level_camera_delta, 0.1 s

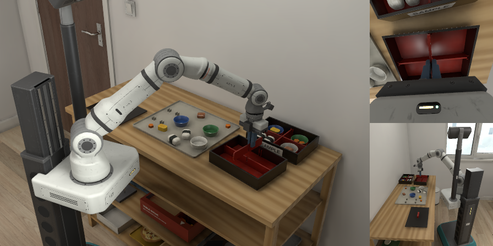R 273 968 1442, 0 100 -1, 67 0 -74, 4. Base. Camera 1073, 0 52 86, 100 0 0

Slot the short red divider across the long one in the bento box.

R500503499500499500496 B500500500
